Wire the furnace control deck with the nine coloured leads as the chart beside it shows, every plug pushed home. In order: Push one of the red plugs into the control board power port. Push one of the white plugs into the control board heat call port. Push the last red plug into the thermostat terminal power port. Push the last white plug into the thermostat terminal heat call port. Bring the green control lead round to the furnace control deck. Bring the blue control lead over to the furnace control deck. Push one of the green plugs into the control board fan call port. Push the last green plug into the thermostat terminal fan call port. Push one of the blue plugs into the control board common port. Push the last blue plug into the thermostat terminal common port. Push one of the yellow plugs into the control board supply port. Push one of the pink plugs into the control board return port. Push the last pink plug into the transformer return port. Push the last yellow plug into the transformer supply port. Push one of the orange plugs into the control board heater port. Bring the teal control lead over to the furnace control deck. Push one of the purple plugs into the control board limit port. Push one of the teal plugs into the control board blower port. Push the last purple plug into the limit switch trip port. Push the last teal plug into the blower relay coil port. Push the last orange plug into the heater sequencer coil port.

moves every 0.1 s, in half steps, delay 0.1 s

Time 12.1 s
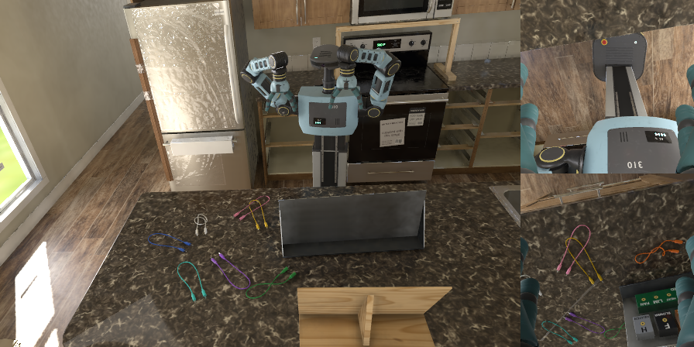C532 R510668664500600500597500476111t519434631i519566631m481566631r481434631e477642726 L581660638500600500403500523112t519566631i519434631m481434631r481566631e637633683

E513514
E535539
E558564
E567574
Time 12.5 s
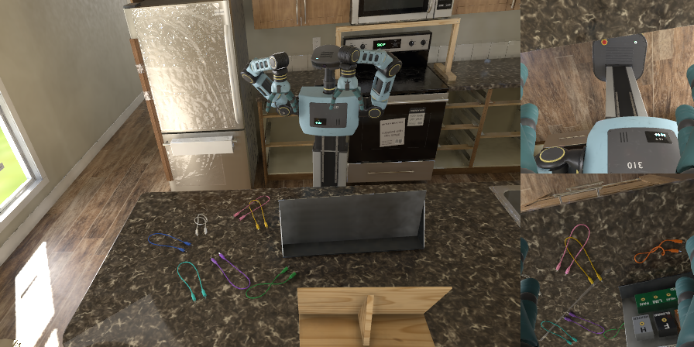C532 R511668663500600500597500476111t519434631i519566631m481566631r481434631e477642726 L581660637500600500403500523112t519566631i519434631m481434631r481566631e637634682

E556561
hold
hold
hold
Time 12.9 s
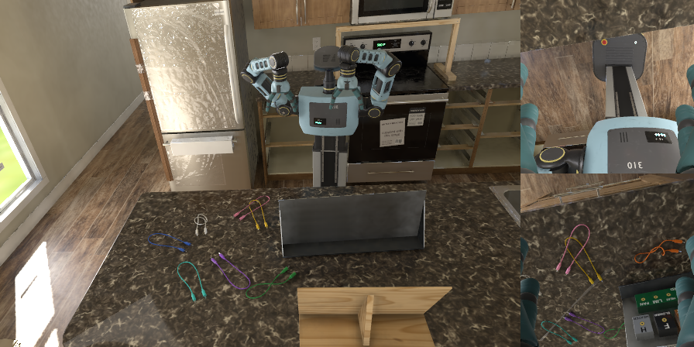C532 R511668663500600500597500476111t519434631i519566631m481566631r481434631e477642726 L581660637500600500403500523112t519566631i519434631m481434631r481566631e636634682

hold
hold
hold
hold
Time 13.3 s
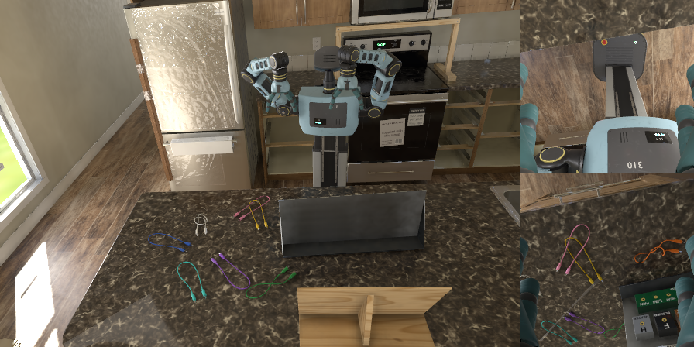C532 R511668663500600500597500476111t519434631i519566631m481566631r481434631e477642726 L581660637500600500403500523112t519566631i519434631m481434631r481566631e637633682

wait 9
L507512495500492500500t500488500i500512500m500512500r500488500e510506490
L516528485500482500500e523512480
L529554469500466500500t500489500i500511500m500511500r500489500e543522464
L541578455500452500500t500489499i500510499m500510499r500490499e558534450
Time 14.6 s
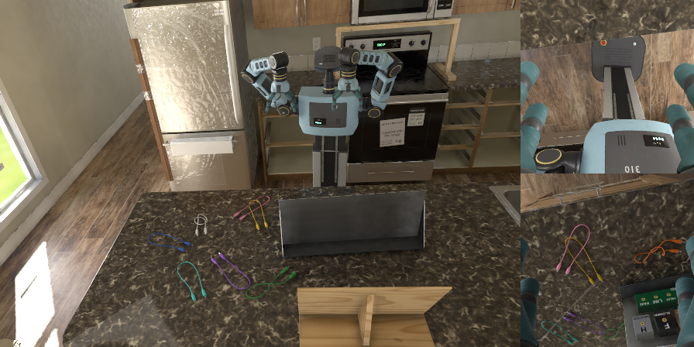C532 R511668664500600500597500476111t519434631i519566631m481566631r481434631e477642726 L582663636500600500402500518096t519555631i519444632m481444632r481556632e638634681

L551600441498438500500t500489498i500511500m500511500r500489500e569548438
L558614433498428500500t500489494i500511496m500511496r500489496e572558435
L559622431498424500500t500485485i500512489m500512489r500488489e569562440
L560624433498422500500t500484483i500515484m500515484r500485484e558558450
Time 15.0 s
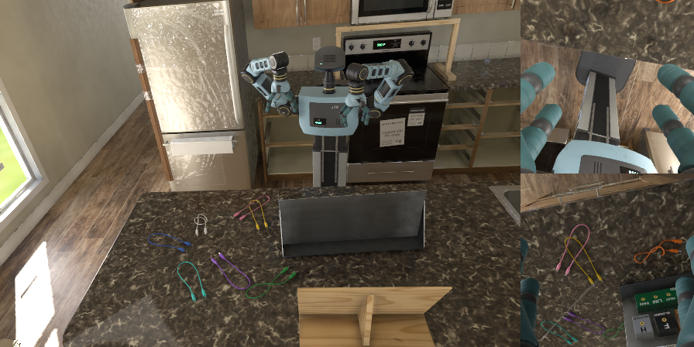C532 R511668663500600500597500476111t519434631i519566631m481566631r481434631e477642726 L590679626500600500401500484070t519542628i519456630m481456630r481544630e648641673

L560626435498420498500t500487486i500515484m500515484r500485484e551560455
L560626435498420498500t500495494i500512487m500512487r500488487e546562458
L558626437498420498500t500497497i500505495m500505495r500495495e542566458
L558626435498422498500i500503496m500503496r500497496e535570458
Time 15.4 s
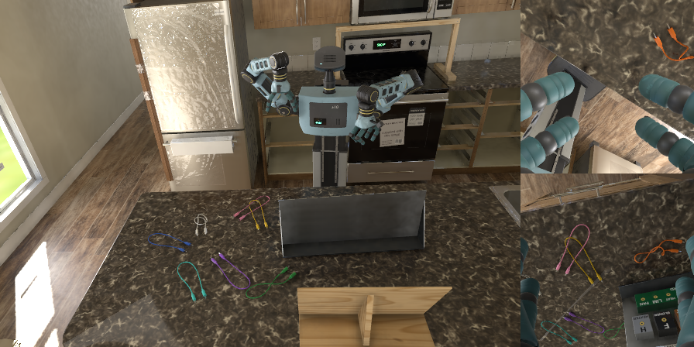C532 R511668663500600500597500476111t519434631i519566631m481566631r481434631e477642726 L599699615501600500418500443039t519528612i519472613m481472613r481528613e657650665

L556628438498422498500t500498499i500502499m500502499r500498499e531574458
L556628438498420498500t500494497i500510496m500510496r500490496e524572461
L555628440498420498500t500498499i500503499m500503499r500497499e518572464
L553626440498420498500t500495497i500508496m500508496r500492496e513570467
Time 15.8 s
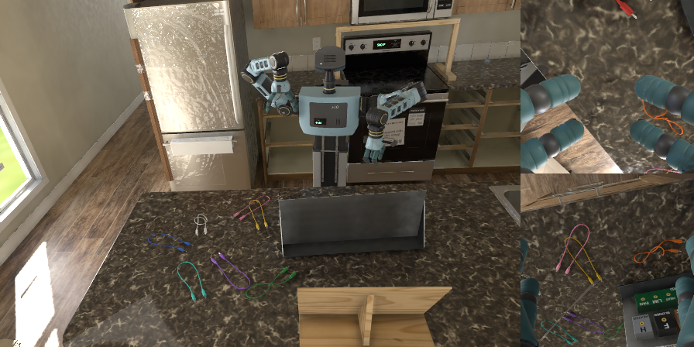C532 R511668663500600500597500476111t519434631i519566631m481566631r481434631e477642726 L608720604502600500450501413030t519523610i519477610m481477610r481523610e662662658

L551626441498420498500t500503501i500495501m500496501r500504501e506572466
L550626439498420498500i500495501m500495501e499570468
L549628441498422498500e488568466
L545628444497426496500
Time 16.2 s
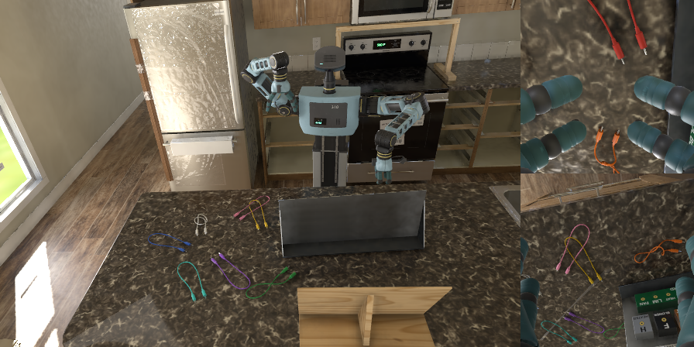C532 R511668663500600500597500476111t519434631i519566631m481566631r481434631e477642726 L616740594502600501492501400033t519525610i519476610m481476610r481524610e664673653

L537624453497438496500
L528614463498450498500r500501500e477564473
L518594477498466498500e485558482
L510570488
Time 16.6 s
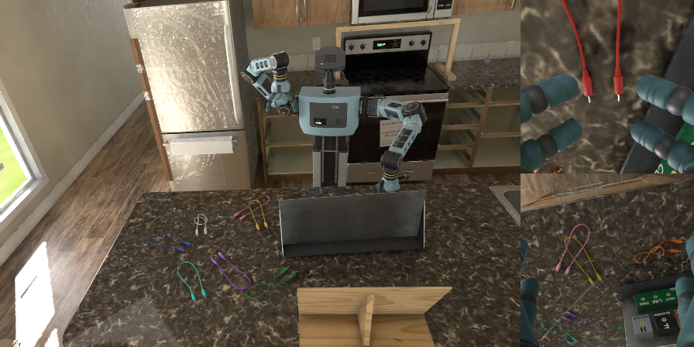C532 R511668663500600500597500476111t519434631i519566631m481566631r481434631e477642726 L622760587503600502526501403035t519526610i519474610m481474610r481525611e661683648

L505542495
L502520500
hold
L498502502498500500500
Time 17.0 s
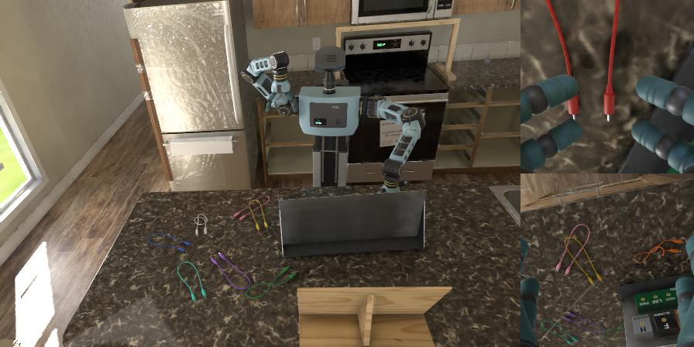C532 R511668663500600500597500476111t519434631i519566631m481566631r481434631e477642726 L623767585504600502531500405035t519526610i519474610m481474610r481526611e660688647

hold
hold
L498512500t500497499i500504499m500504499r500497499
L493526497
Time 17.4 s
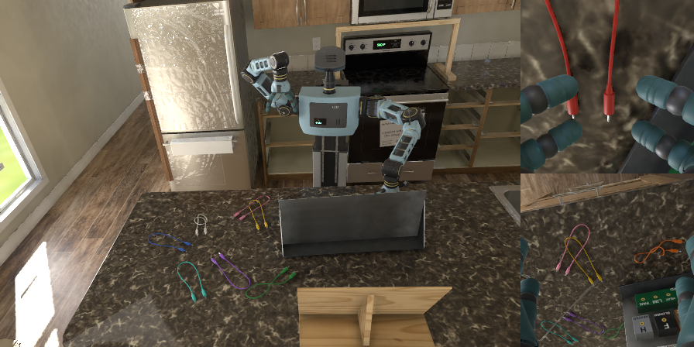C532 R511668663500600500597500476111t519434631i519566631m481566631r481434631e477642726 L623767585503600501531500405035t519526610i519474610m481474610r481526611e660689647

L491544495t500497499
L491556495t500496499i500504499m500504499r500498499
L493552497t500498499i500503498m500503498r500497498
L496540501t500495497i500508496m500508496r500492496
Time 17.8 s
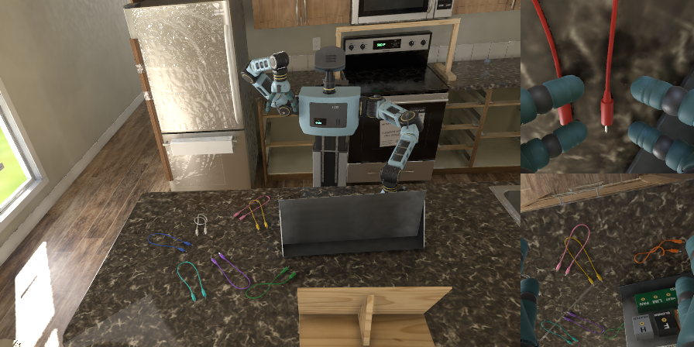C532 R511668663500600500597500476111t519434631i519566631m481566631r481434631e477642726 L622775584503600501531500405027t519521609i519479609m481479609r481523609e657692645

L498522502t500499499i500502499m500502499r500497499
Lt500496499i500506498m500506498r500494498
Lt500501502i500497502m500497502r500502502
L500500502r500502502
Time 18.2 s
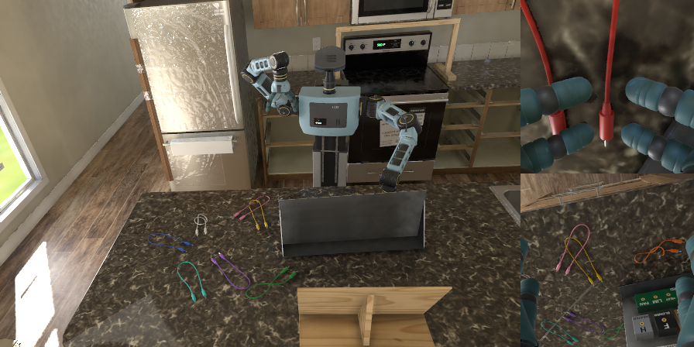C532 R511668663500600500597500476111t519434631i519566631m481566631r481434631e477642726 L621778584503600501531500405018t519518607i519484607m481484607r481517607e656694645

L500500502
Li500498501m500498501
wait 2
L501498504
L501496504
hold
L501498504
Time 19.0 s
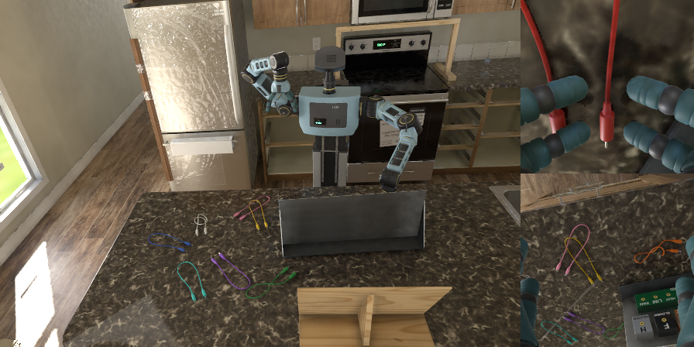C532 R511668663500600500597500476111t519434631i519566631m481566631r481434631e477642726 L621779584503600501531500405023t519520609i519480609m481480609r481520609e656694645

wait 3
L498502502
L498504502
L500508502
L500510502
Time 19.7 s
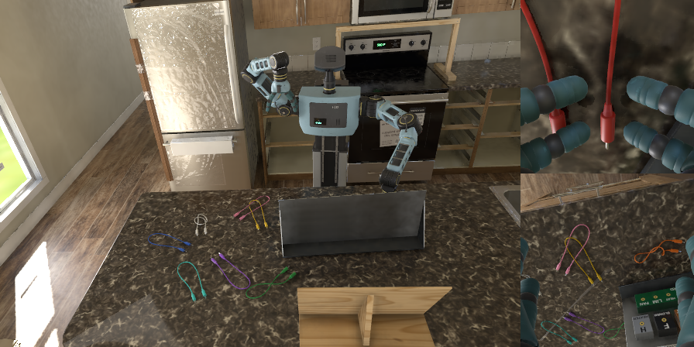C532 R511668663500600500597500476111t519434631i519566631m481566631r481434631e477642726 L621779584503600501531500405023t519520609i519480609m481480609r481520609e656694645

L500510502
L500510502
L500510502
L501510504
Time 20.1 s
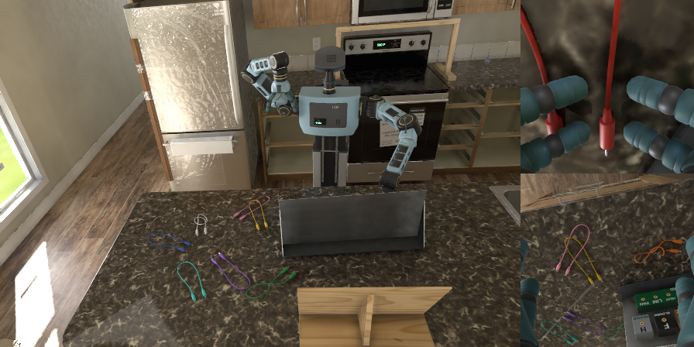C532 R511668663500600500597500476111t519434631i519566631m481566631r481434631e477642726 L621781584503600501531500405023t519520609i519480609m481480609r481520609e656695645

L501512504
L501512504
L500510502
L500498502
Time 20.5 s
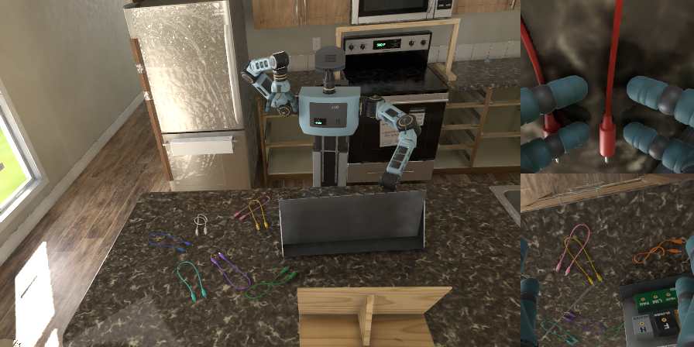C532 R511668664500600500597500476111t519434631i519566631m481566631r481434631e477642726 L621782584503600501531500405023t519520609i519480609m481480609r481520609e655696644

hold
hold
hold
Lm500500501
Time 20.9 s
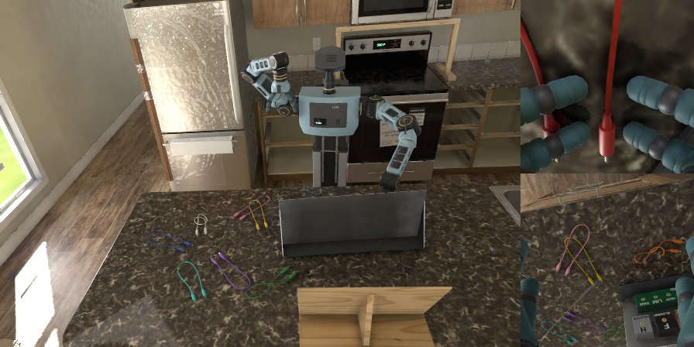C532 R511668663500600500597500476111t519434631i519566631m481566631r481434631e477642726 L621782584503600501531500405023t519520609i519480609m481480609r481520609e655696644

hold
L498498502t500495500i500505500m500505500r500495500
L496498503
L494500501500502500500t500495500i500505500m500505500r500495500
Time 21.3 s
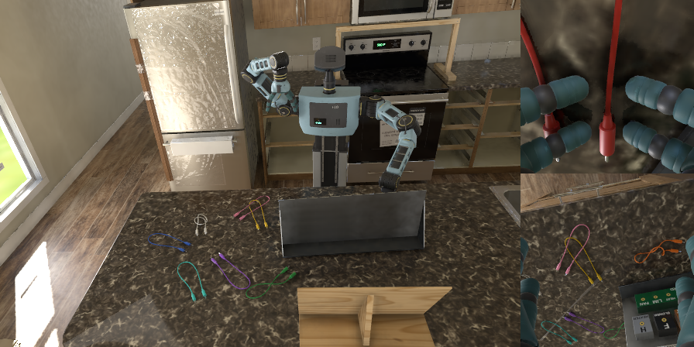C532 R511668663500600500597500476111t519434631i519566631m481566631r481434631e477642726 L621782584503600501531500405019t519517609i519482609m481482609r481518609e655696644

L494504501t500495500i500505500m500505500r500495500
L494506501t500495500i500505500m500505500r500495500
L496510501t500495500i500505500m500505500r500495500
L498512500t500495500i500505500m500499501r500501501
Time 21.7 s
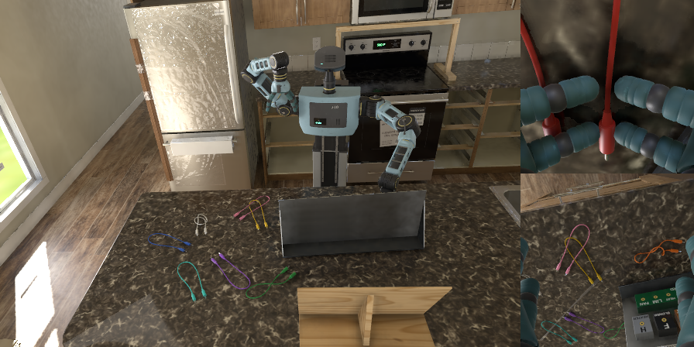C532 R511668664500600500597500476111t519434631i519566631m481566631r481434631e477642726 L620783584503600501531500405007t519511609i519488609m481488608r481512608e654697644

Lt500495500i500505500
Lt500495500i500505500
L498510502t500495500i500505500
L498510502502500500500t500499499i500502499m500501500r500499500
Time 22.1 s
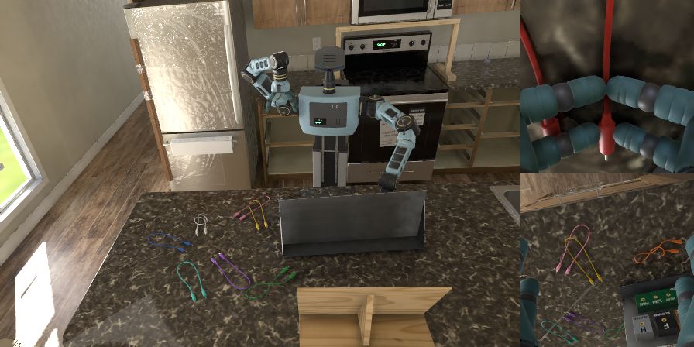C532 R511668664500600500597500476111t519434631i519566631m481566631r481434631e477642726 L620783584503600501530500405000t519507609i519492609m481488608r481512608e654697644

Lt500493494i500511491m500510493r500490493
Lt500489489i500518483m500518486r500482486
Lt500486487i500520480m500519483r500480483
Lt500488489i500518482m500518485r500482485
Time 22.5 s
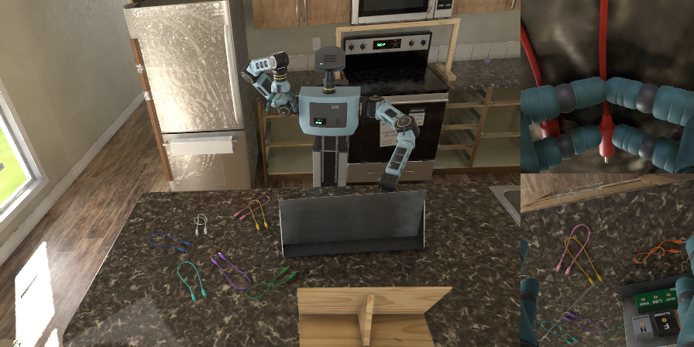C532 R511668664500600500597500476111t519434631i519566631m481566631r481434631e477642726 L620783584503600501530500405000t519505607i519494607m481490606r481510606e654697644

Li500517484
hold
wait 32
L501498504
L499486508
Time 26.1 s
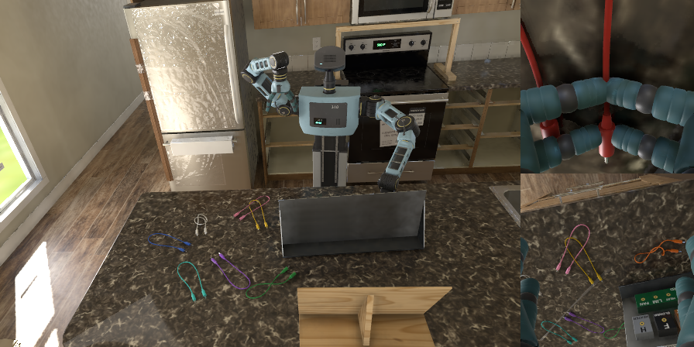C532 R511668664500600500597500476111t519434631i519566631m481566631r481434631e477642726 L620783584503600501531500405000t519504607i519495607m481490606r481510606e654697644

L501460518t500489490
L502428526500496500500
L506394535500490500500t500489491i500516485m500515488r500485488
L511370541498484502500m500511493r500490493
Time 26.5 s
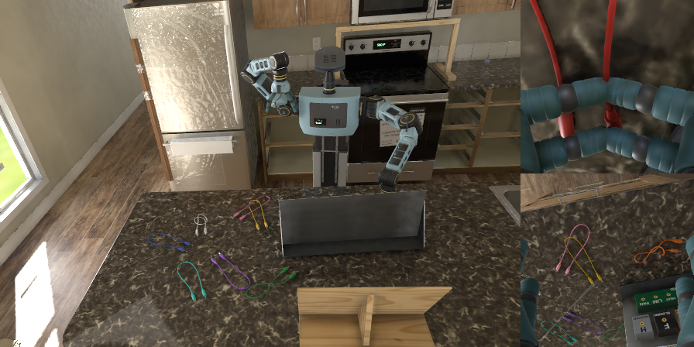C532 R511668663500600500597500476111t519434631i519566631m481566631r481434631e477642726 L620777586503600501531500405000t519504607i519495607m481495603r481505603e657694645

L515352540500478502500i500517485m500511492r500489492
L520342535500472502500t500488491i500517484m500512491r500488491
L521336531500468502500t500488490m500512489r500487489e539438538
L523336529500466502500i500518483m500513489e533440539
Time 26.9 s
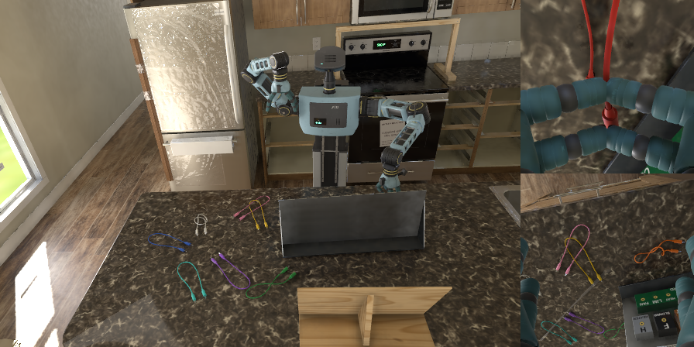C532 R511668664500600500597500476111t519434631i519566631m481566631r481434631e477642726 L623754592502600500543499410000t519504607i519495607m481495605r481505604e667684651

L533340525499468504500t500487489m500513488e531446539
L546348521499468506500
L568360509495472509500
L589372499494474511500i500519482r500487488
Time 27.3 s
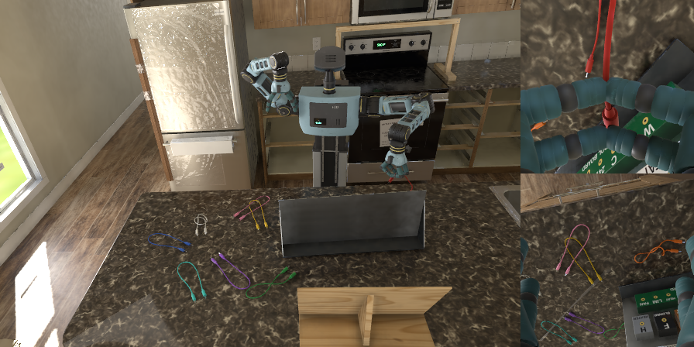C532 R511668663500600500597500476111t519434631i519566631m481566631r481434631e477642726 L628729595499600498558499419000t519504607i519494607m481495605r481505604e673675658

L607382488490478512500
L621390484488480514500
L629394480488480514500
L630396480486480513500
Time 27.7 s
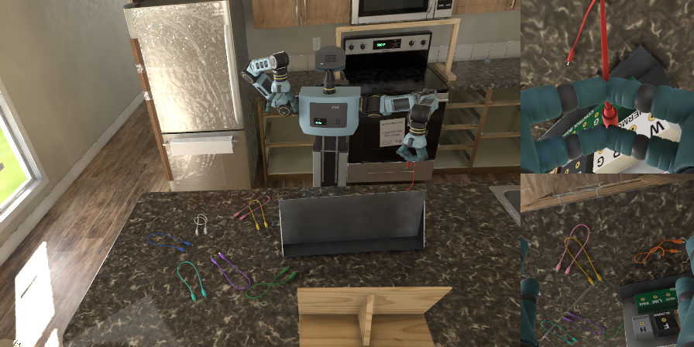C532 R511668663500600500597500476111t519434631i519566631m481566631r481434631e477642726 L645710593492599492568500427000t519504607i519494607m481495605r481505604e679673664

L630396478486480513500
L630396478484482513500
L630398478484482513500
L626402479484480511500
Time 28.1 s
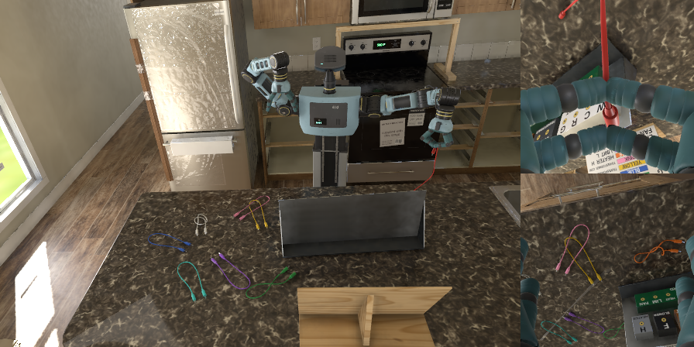C532 R511668663500600500597500476111t519434631i519566631m481566631r481434631e477642726 L666694588485597484575501434000t519504607i519494607m481495605r481505604e681672667

L605424484487480506500
L575452489490478504500
L528498495498476498500
L486542500505474493500e528518520
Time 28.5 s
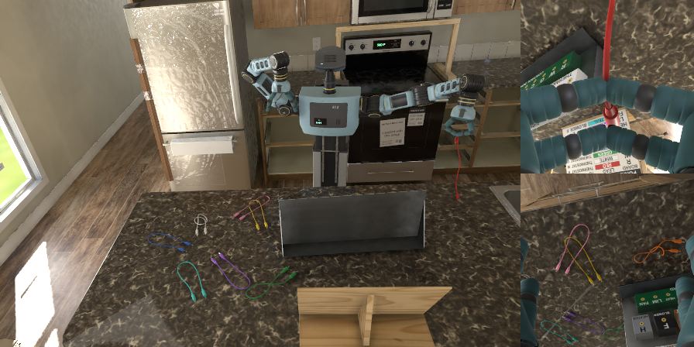C532 R511668663500600500597500476111t519434631i519566631m481566631r481434631e477642726 L682683585482595476582501443000t519504607i519494607m481495605r481505604e675667664

L446584507511472490500e547530529
L421610513517472491500
L406626518519472491500
L398630519519472493500
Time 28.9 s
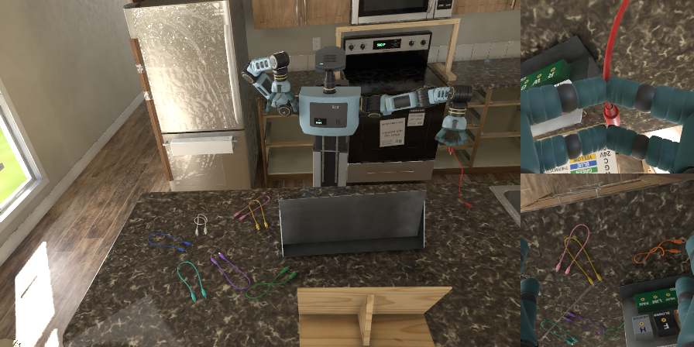C532 R512668663500600500597500476111t519434631i519566631m481566631r481434631e477642726 L674696585491597480590499456000t519504607i519495607m481495605r481505604e681671667

L394630518519472495500
L392630518517472495500
L390626519516472497500
L388626519514472498500e474512468
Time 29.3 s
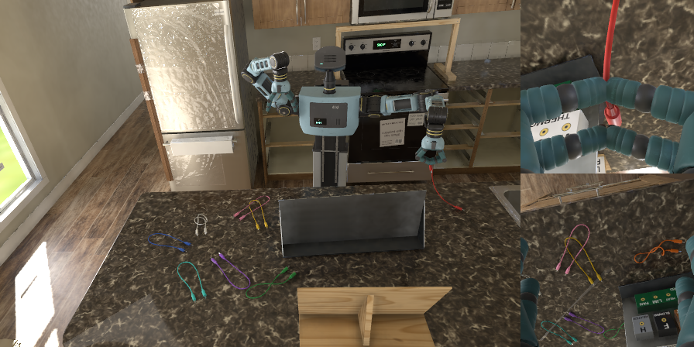C532 R511668663500600500597500476111t519434631i519566631m481566631r481434631e477642726 L658717588498599489596499470000t519504607i519495607m481495605r481505604e682676667

L387624517510472500500
L385622515510474500500
L385622515508474501500
L388620511508474501500
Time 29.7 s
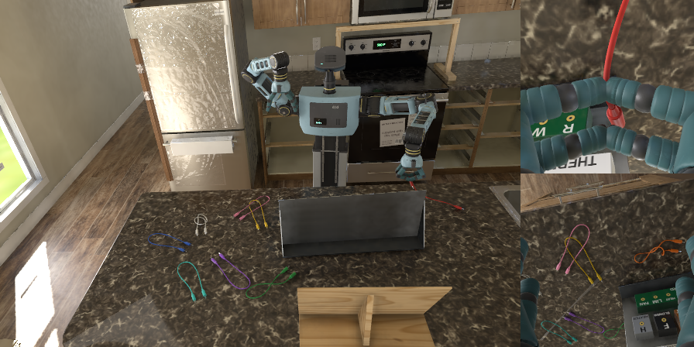C532 R511668663500600500597500476111t519434631i519566631m481566631r481434631e477642726 L640737590501600495599499485000t519504607i519495607m481495605r481505604e678678661

L400618497506476501500
L415610478506480501500
L438594458505486503500
L458578446
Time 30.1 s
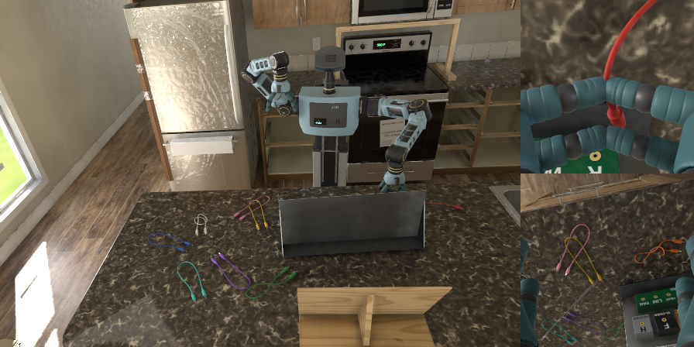C532 R511668663500600500597500476111t519434631i519566631m481566631r481434631e477642726 L625755589502600500600498498000t519504607i519495607m481495605r481505604e668682652

L477556449498496502500
L489536459
L496518476
hold
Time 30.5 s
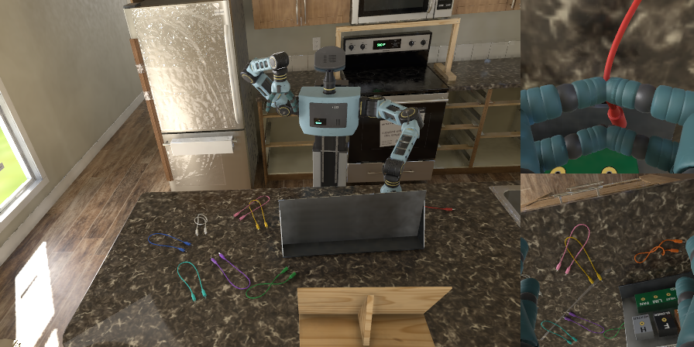C532 R511668663500600500597500476111t519434631i519566631m481566631r481434631e477642726 L621764581501600501600499500000t519504607i519495607m481495605r481505604e657688646

hold
hold
hold
hold
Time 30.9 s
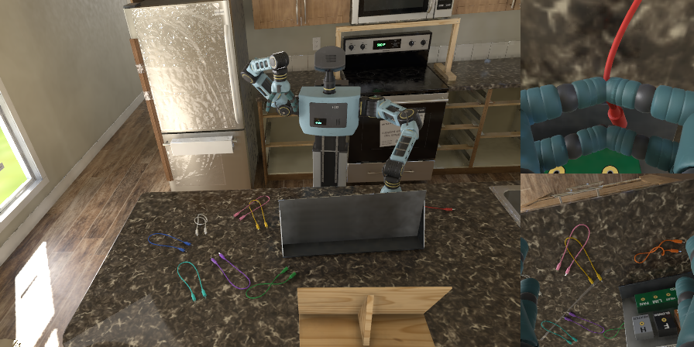C532 R511668663500600500597500476111t519434631i519566631m481566631r481434631e477642726 L621765580500600500600500500000t519504607i519495607m481495605r481505604e656689645

hold
L500486512
L500474524
L502464546
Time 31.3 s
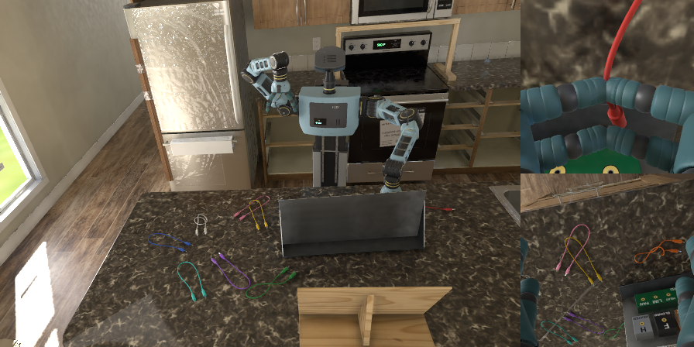C532 R511668663500600500597500476111t519434631i519566631m481566631r481434631e477642726 L621764580500600500600500500000t519504607i519495607m481495605r481505604e656689645

L505464564502500500500e547464528
L510486582504500501500e556478531
L513514591506500501500e560500532
L517546586e555524527
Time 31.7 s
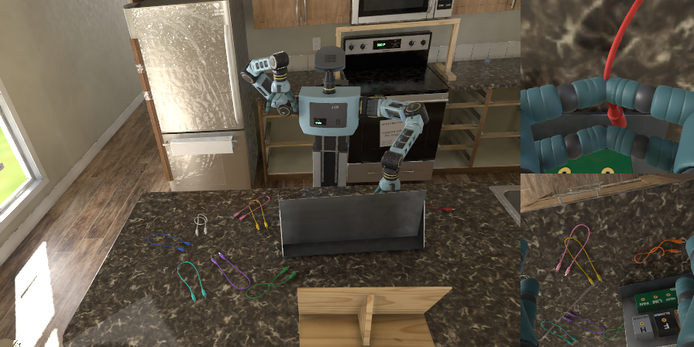C532 R511668664500600500597500476111t519434631i519566631m481566631r481434631e477642726 L622760590500600500600500500000t519504607i519495607m481495605r481505604e664684649

L517568574506498501500e542528521
L513574555
L508568537
L506558521
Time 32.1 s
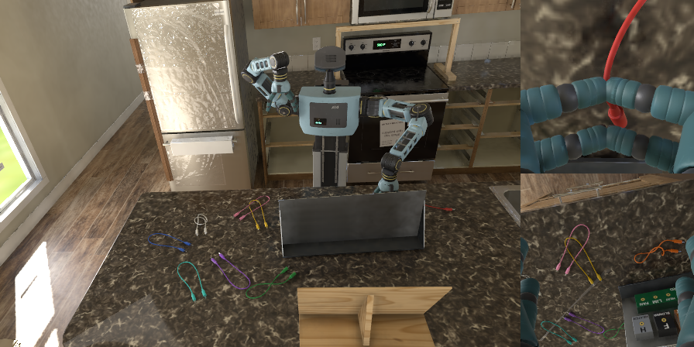C532 R511668663500600500597500476111t519434631i519566631m481566631r481434631e477642726 L624770601500600503600500501000t519504607i519495607m481495605r481505604e671687653

L502548512502500500500
L501536506
L501524504
L500514502
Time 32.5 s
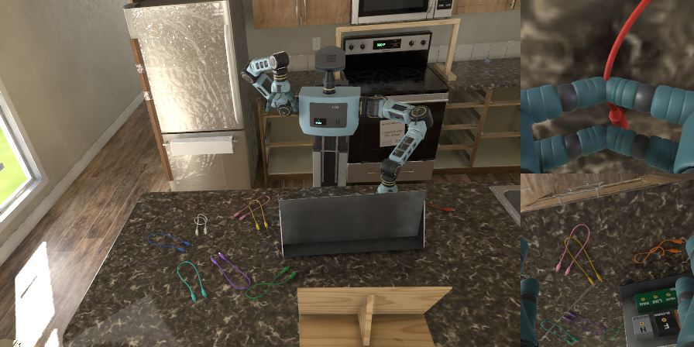C532 R511668663500600500597500476111t519434631i519566631m481566631r481434631e477642726 L625778603500600504600500501000t519504607i519495607m481495605r481505604e671690653

hold
Le500512498
hold
hold
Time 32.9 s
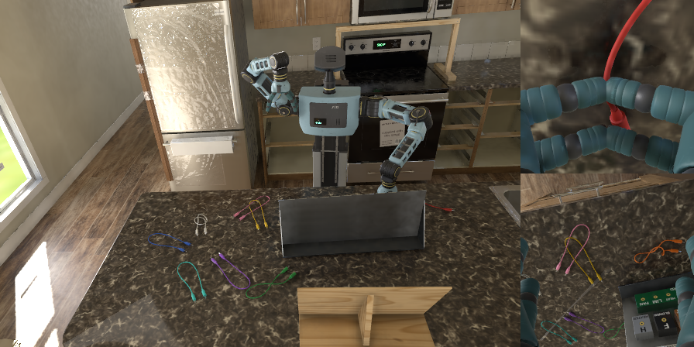C532 R511668663500600500597500477111t519434631i519566631m481566631r481434631e477642726 L625779603500600504600500501000t519504607i519495607m481495605r481505604e671691652

hold
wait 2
Lt500488489
Lt500495494i500511489m500506494r500494494
Lt500510501i500494500m500492503r500508503
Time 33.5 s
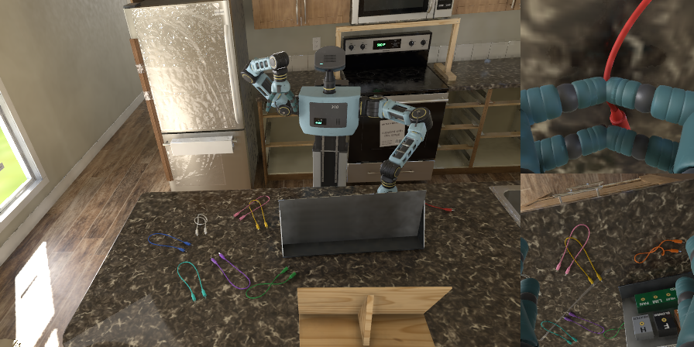C532 R511668663500600500597500476111t519434631i519566631m481566631r481434631e477642726 L625779603500600504600500501000t519504607i519495607m481495605r481505604e671692653

Lt500520503i500481503m500481506r500520506
Lt500519503i500478503m500480505r500520505
Lt500516502r500517504
Lt500506501i500492501r500508502
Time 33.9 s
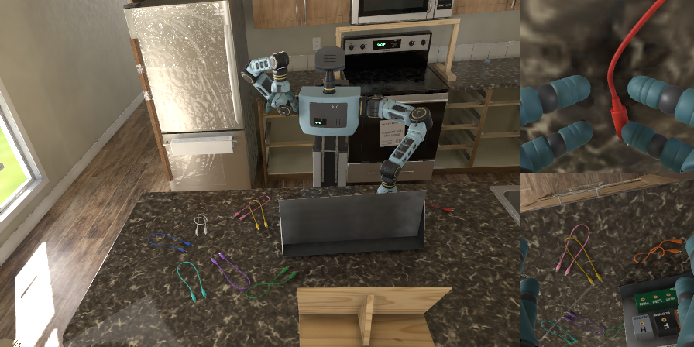C532 R511668663500600500597500476111t519434631i519566631m481566631r481434631e477642726 L625779603500600504600500501028t519523610i519478610m481479610r481521609e671692653

Lt500502500
Lr500501500
hold
hold
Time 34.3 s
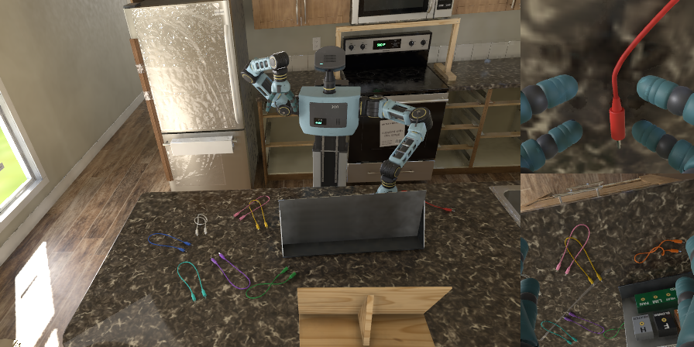C532 R511668663500600500597500476111t519434631i519566631m481566631r481434631e477642726 L625779602500600504600500501036t519526610i519474610m481474610r481526611e671692653

L500494502
L501486504
L500468510
L499446518
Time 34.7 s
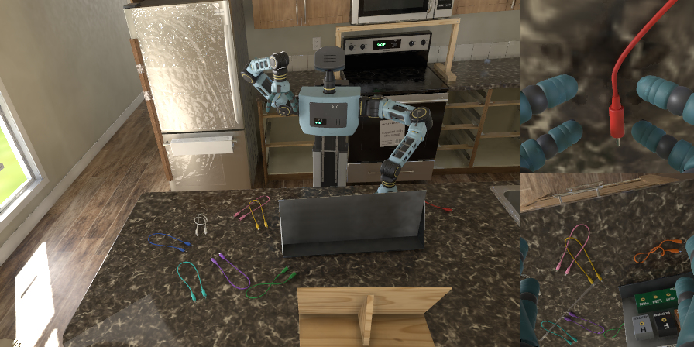C532 R511668663500600500597500476111t519434631i519566631m481566631r481434631e477642726 L625778603500600504600500501036t519526610i519474610m481474610r481526610e672692653

L499424533
L499412543
L499420545
L501438540
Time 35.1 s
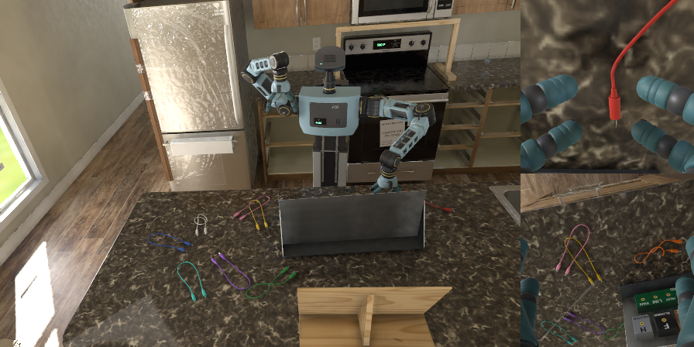C532 R511668663500600500597500476111t519434631i519566631m481566631r481434631e477642726 L625767607500600503600500501036t519526610i519474610m481474610r481526610e676688656

L500462526
hold
L499492508
hold
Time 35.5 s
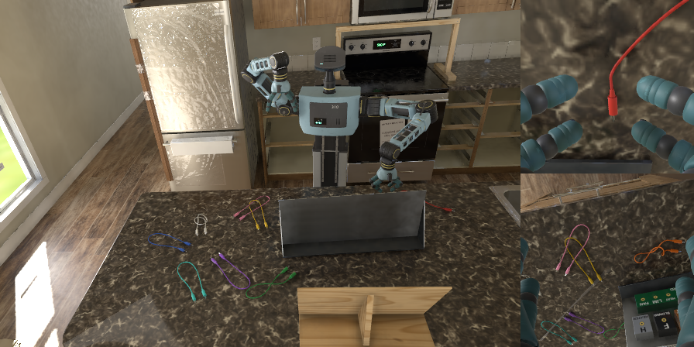C532 R511668663500600500597500476111t519434631i519566631m481566631r481434631e477642726 L625761611500600503600500501036t519526610i519474610m481474610r481526610e679686660

hold
hold
L501512494500498500500
L503526483500496500500
L507546468500492500500e476508478
